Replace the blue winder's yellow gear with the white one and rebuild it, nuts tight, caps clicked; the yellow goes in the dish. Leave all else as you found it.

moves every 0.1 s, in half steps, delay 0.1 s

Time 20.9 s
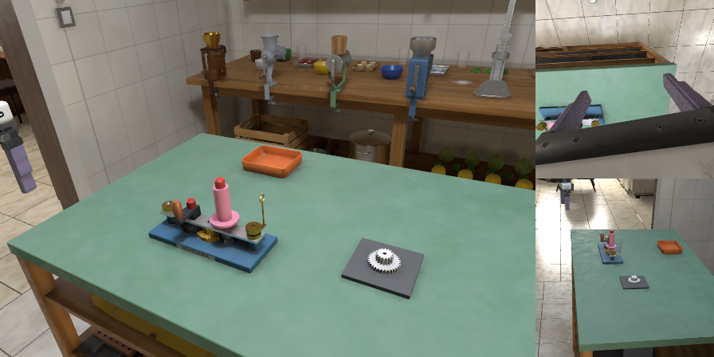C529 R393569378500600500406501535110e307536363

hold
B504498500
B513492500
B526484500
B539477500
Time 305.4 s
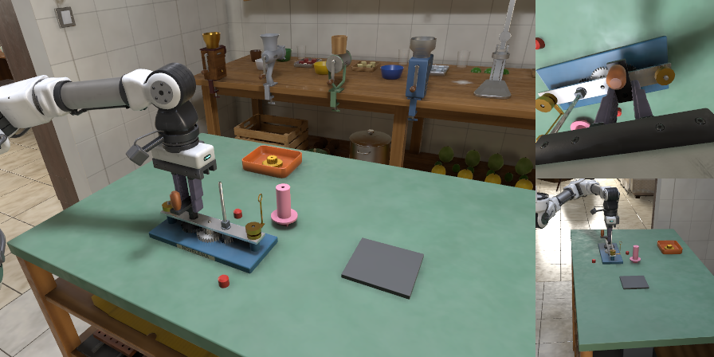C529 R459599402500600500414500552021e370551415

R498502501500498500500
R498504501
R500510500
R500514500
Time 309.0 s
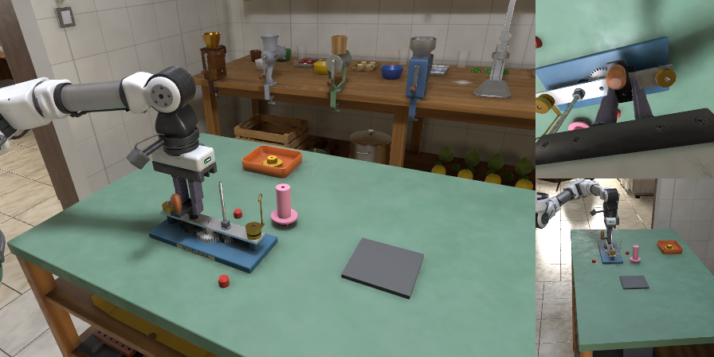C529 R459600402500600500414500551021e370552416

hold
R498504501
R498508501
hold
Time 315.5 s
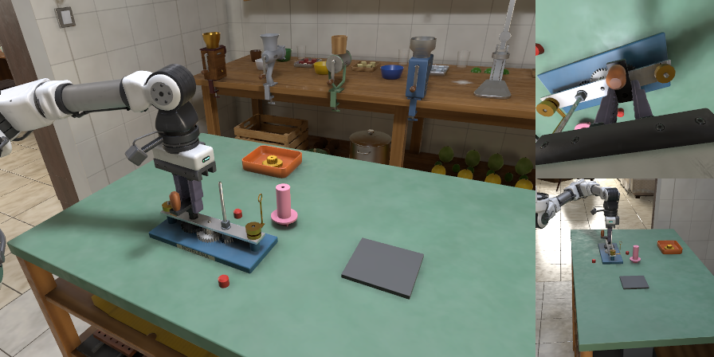C529 R459600402500600500416500555021e370552416

R500502500
R500504500
R500504500
R500504500
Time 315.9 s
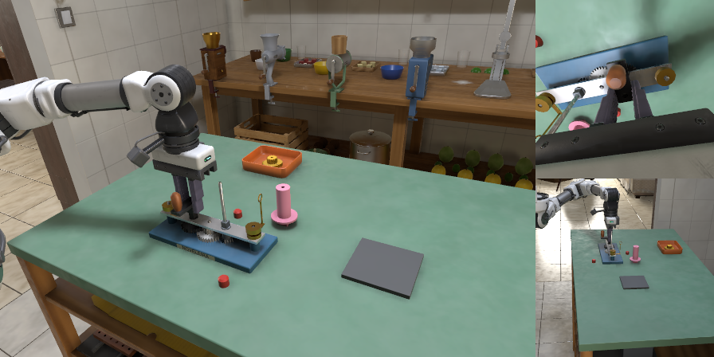C529 R459600402500600500414500551021e370552416

R500506500
R500506500
R500506500
hold
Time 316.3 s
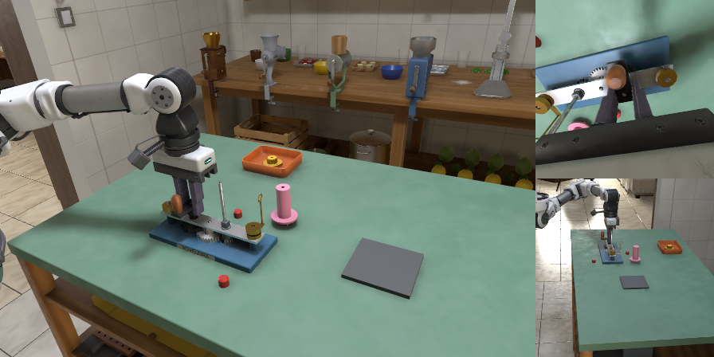C529 R459601402500600500414500551021e370553416

hold
hold
R500508500
R500516500
hold
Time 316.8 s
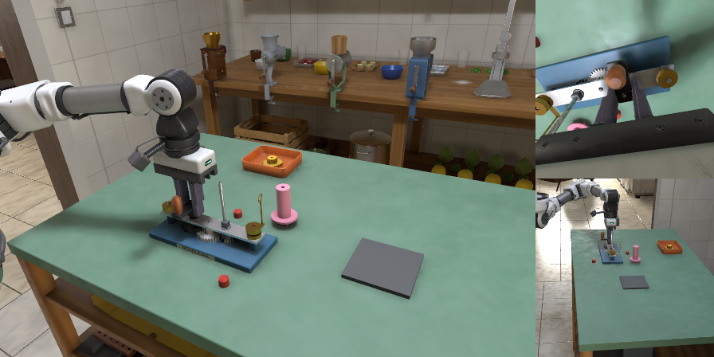C529 R459603402500600500414500551021e370553416

R500504500
hold
hold
R500502500500500500520
hold
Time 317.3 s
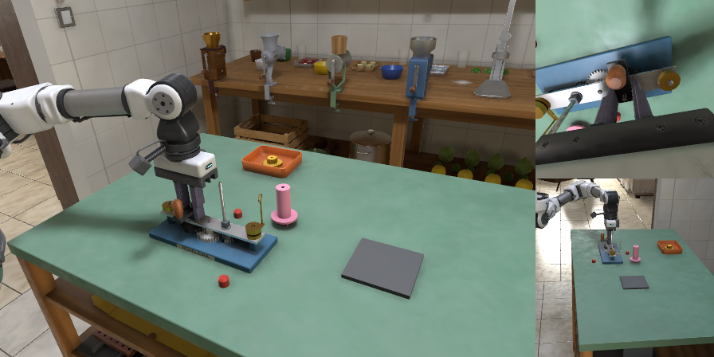C529 R459603402500600500414500551021e370554416

hold
hold
hold
hold
R500486500
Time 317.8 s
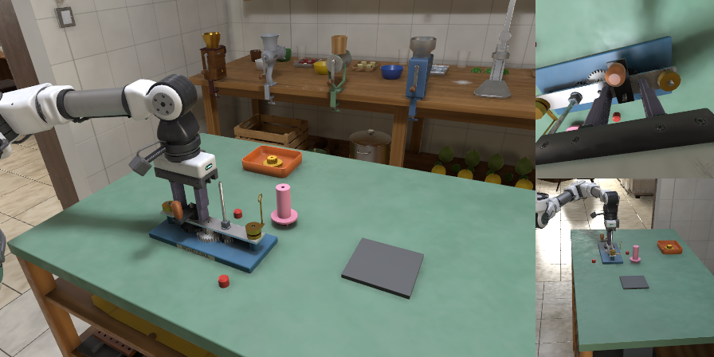C529 R459604402500600500414500551041e370554416

R500460500
R516442503500496500500
R544442506500490500500
R573458511500482500500
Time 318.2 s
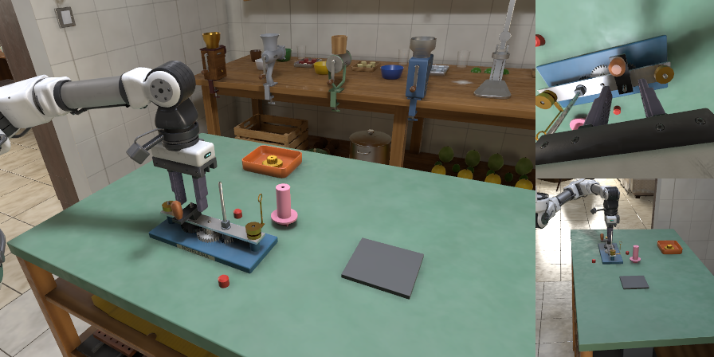C529 R462595403500600500413500549041e374548416

R593478512500476500500
R603490515500474500500
R606492514500474500500e602474503
R606490514502472499500
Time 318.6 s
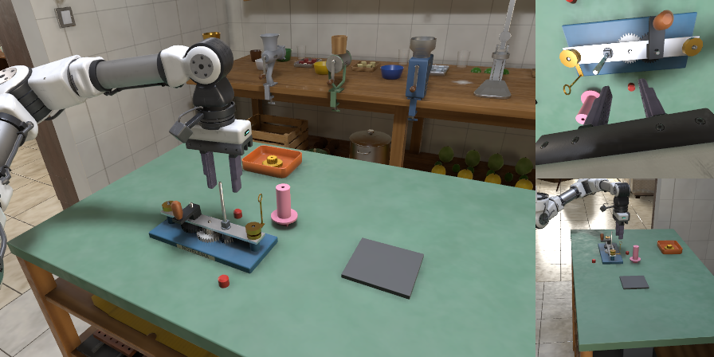C529 R481590405499600499406500534041e395543418

R605488515502472499500
R587500514501478497500
R558522510501486497500
R527530505
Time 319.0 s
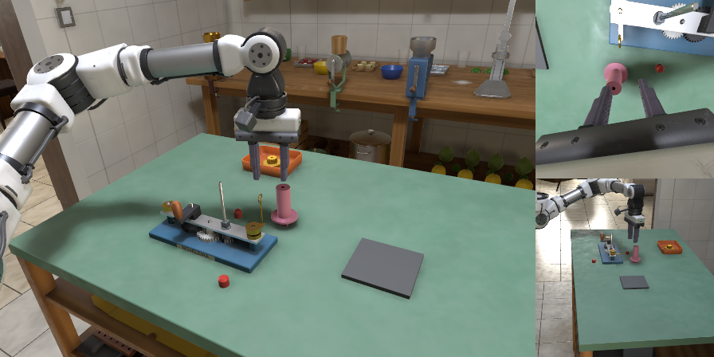C529 R501590408500600500401500517041e412541417

R510518503500498500500
R503504501
hold
hold
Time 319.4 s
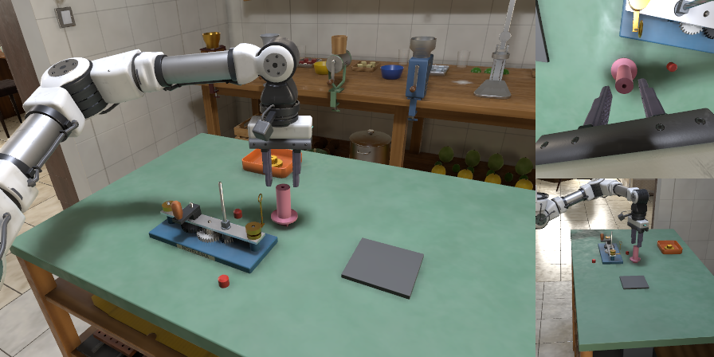C529 R503593408499600500401500515041e413542417

R500520500499500498496
R500538500
R500542500500500500500
R500532500
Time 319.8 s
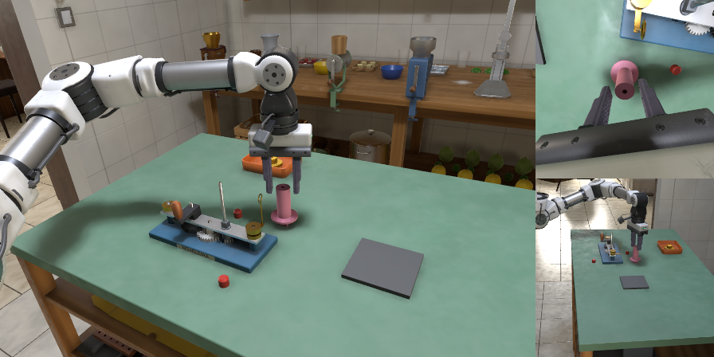C529 R503599408500600500401500515040e413545418

R499518498
hold
R500500500
hold
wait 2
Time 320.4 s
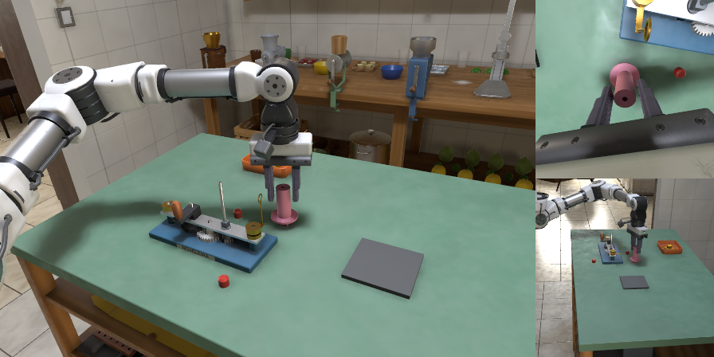C529 R503601408500600500401500515037e413546418

R500500500500500500463
hold
hold
hold
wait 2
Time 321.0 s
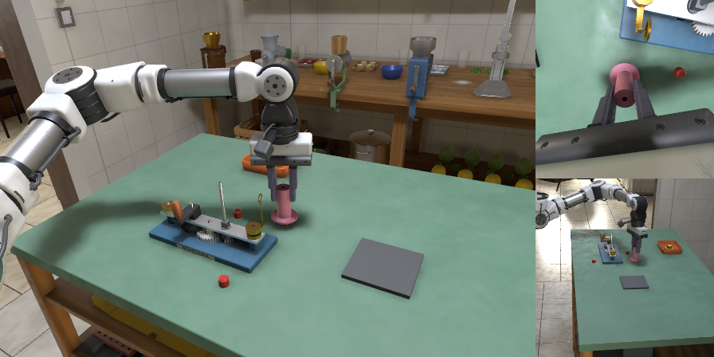C529 R503601408500600500401500515025e413546418

R497486499
R495458498
R487430494
R476410487
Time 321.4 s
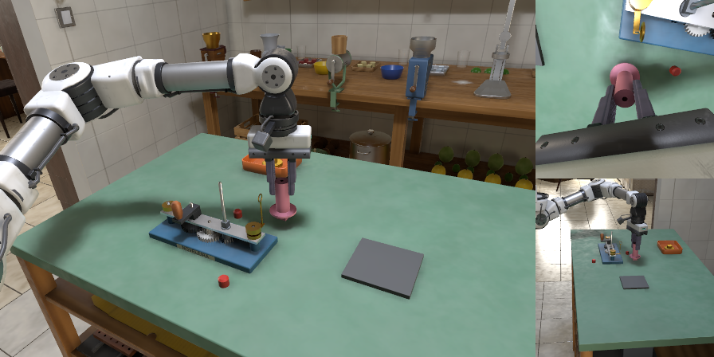C529 R502593407500600500401500515025e412543417

R468400481
R462398477
R455404473
R444416466
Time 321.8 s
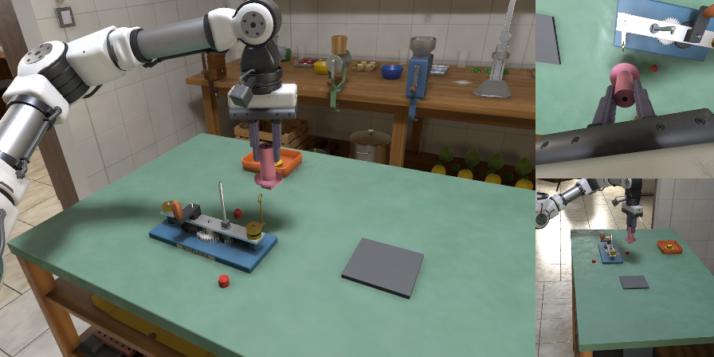C529 R494572403500600500401500515025e406533414

R431430460
R421442455
R429470459
R450506471
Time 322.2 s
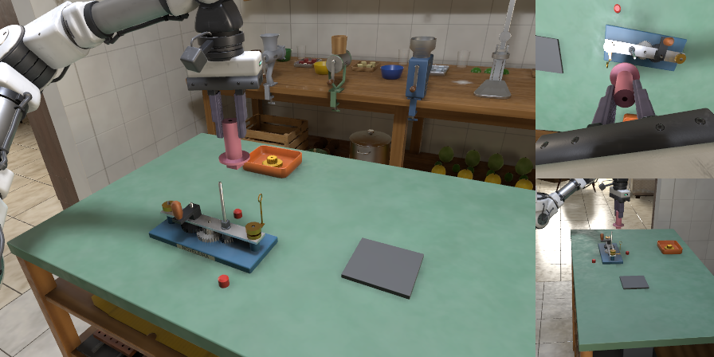C529 R479560394501600500401501515025e393527411

R474524486
R490520495
R497512499
R500508500
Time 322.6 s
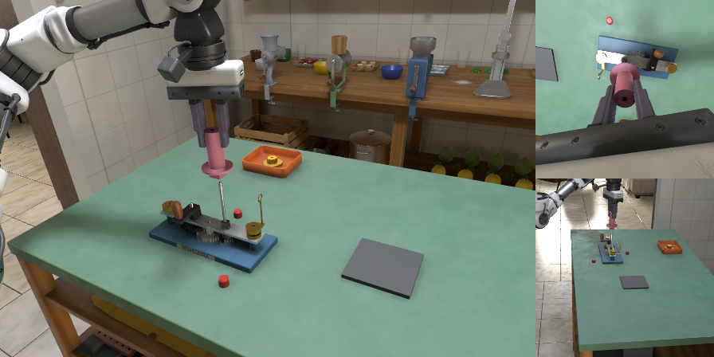C529 R476564392500600500401500515025e390529412

R500506500
R500506500
hold
hold
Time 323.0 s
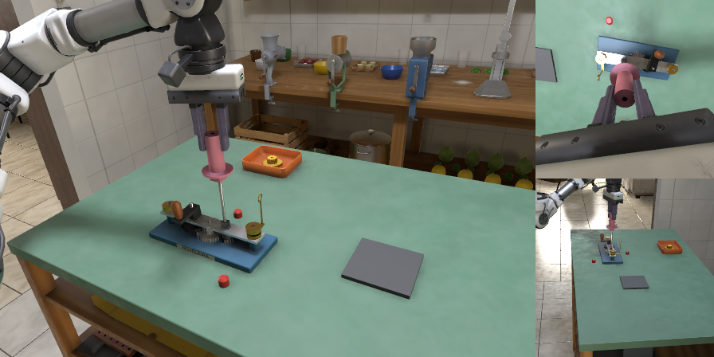C529 R476565392500600500401500515025e390530412

hold
R502500499
hold
hold
R502504499e497496497
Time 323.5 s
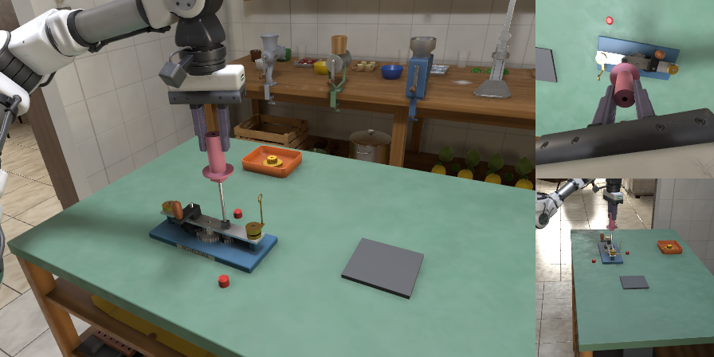C529 R476565392500600500401500515025e390530412

R502512499
R500520500
R501526502
R500524500
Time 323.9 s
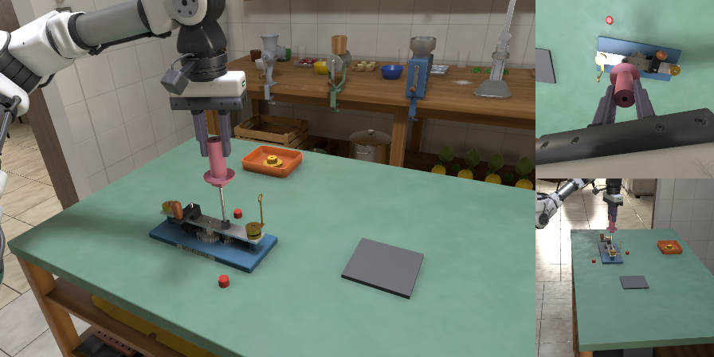C529 R476569392500600500401500515025e389530412

R500514500
hold
hold
R500500500
R500504500
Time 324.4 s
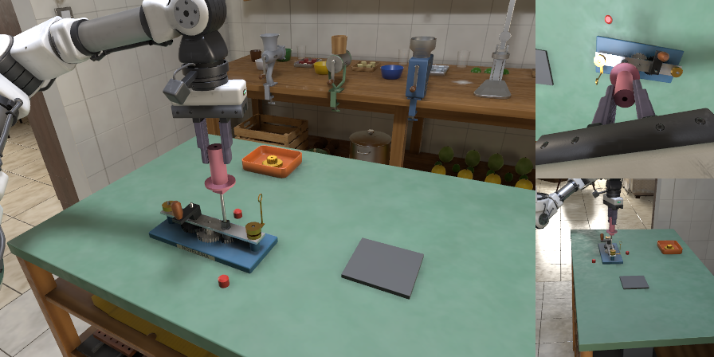C529 R476571392500600500401500515025e389531412

R500526500
R500552500
R500562500
R500556500
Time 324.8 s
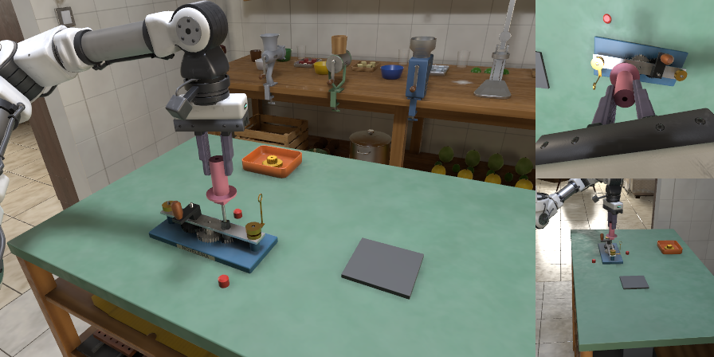C529 R476580392500600500401500515025e389535414

R502536499
R502518499
R502508499
R502506499
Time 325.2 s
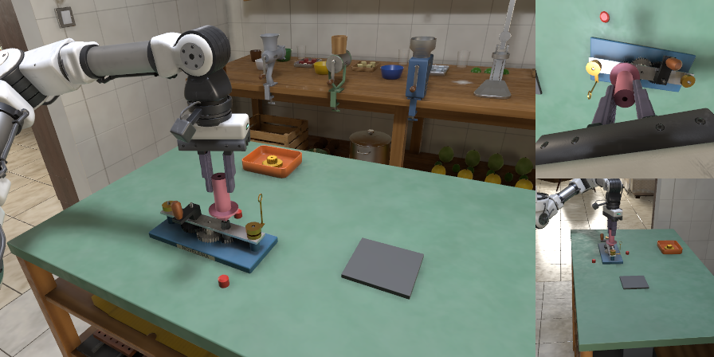C529 R476585392500600500401500515025e389537415

R502504499
R502504499
hold
hold
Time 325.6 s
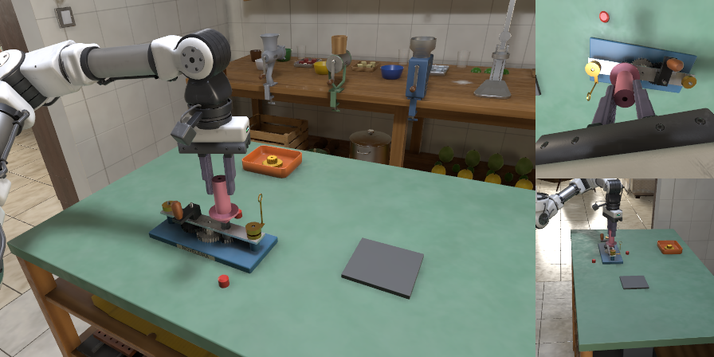C529 R476586392500600500401500515025e388538415

hold
R502508499
R502516499
R502520499
R502516499
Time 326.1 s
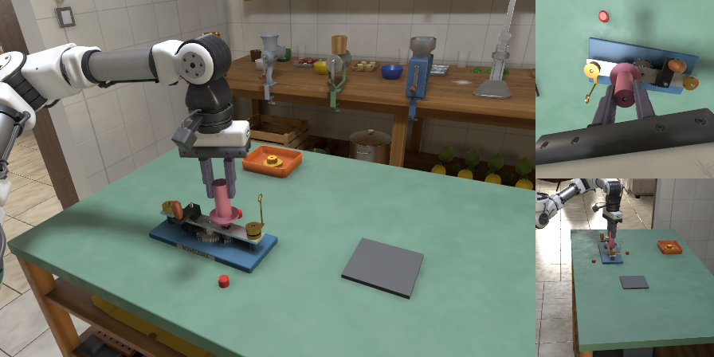C529 R476589392500600500401500515025e388539416

R502510499
hold
hold
R502500499500500500512
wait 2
